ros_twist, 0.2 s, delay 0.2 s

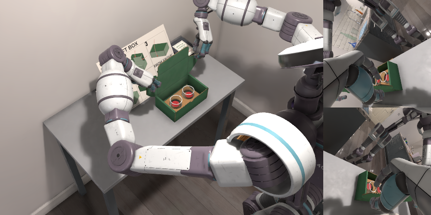R 695 -265 1002, 13 31 -94, -91 41 0, 31, tips 22 32 153, 30 84 155, 6 83 155. L 695 67 998, 18 -40 -90, 91 42 -1, 31, tips 22 -32 153, 30 -83 155, 6 -84 154. Camera -140 754 2224, 45 -42 -79, -68 -74 0

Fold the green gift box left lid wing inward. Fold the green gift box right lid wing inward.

right_twist: {linear: {x: 0.005, y: 0.017, z: -0.042}, angular: {x: 0.00, y: 0.00, z: 0.00}}
right_gripper: {position: 0.019}
right_thumb: {thumb_x: -0.005, thumb_y: 0.009, thumb_z: 0.000}
right_index: {index_x: 0.000, index_y: -0.015, index_z: 0.000}
right_middle: {middle_x: 0.000, middle_y: -0.015, middle_z: 0.000}
left_twist: {linear: {x: 0.010, y: -0.017, z: -0.039}, angular: {x: 0.00, y: 0.00, z: 0.00}}
left_gripper: {position: 0.018}
left_thumb: {thumb_x: 0.000, thumb_y: -0.012, thumb_z: 0.000}
left_index: {index_x: 0.000, index_y: 0.015, index_z: 0.000}
left_middle: {middle_x: 0.000, middle_y: 0.015, middle_z: 0.000}
